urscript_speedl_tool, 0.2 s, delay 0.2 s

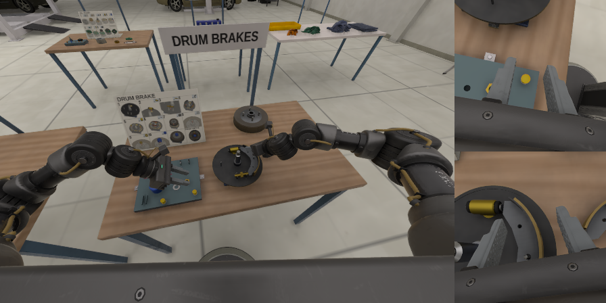R 128 543 470, -30 72 62, 90 1 43, 62. L -159 510 283, 68 72 14, 20 0 -98, 35. Base. Head -1 51. Camera 644, 0 78 63, 100 0 0

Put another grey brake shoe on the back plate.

speedl(in_tool([0.022, 0.092, 0.025, -0.50, 0.00, 0.52]), a=5) # right
rq_move(111) # right
speedl(in_tool([0.000, 0.000, 0.000, 0.00, 0.00, 0.00]), a=5) # left
rq_move(173) # left
set_base([0.000, 0.000, 0.00])
set_head([0.00, 0.00])
